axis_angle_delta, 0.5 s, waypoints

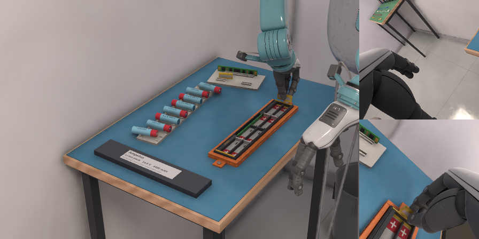R -19 -389 47, -7 -5 -100, -95 -31 8, 0, tips 15 40 124, 21 54 125, 5 55 125. L 282 -25 134, 0 0 -100, -100 0 0, 96, tips 15 12 123, 21 -106 124, 4 -106 125. Base. Camera 957 497 736, -50 -70 -51, -80 60 -3

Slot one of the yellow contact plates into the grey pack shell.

right position: 0.0 0.0 -0.9; rotation: 0.94 0.33 0.02 1.1; thumb: 0.2 1.7 -0.7; index: 0.0 -1.2 -0.5; middle: 0.0 -0.6 -0.3
left position: 0.0 0.0 0.0
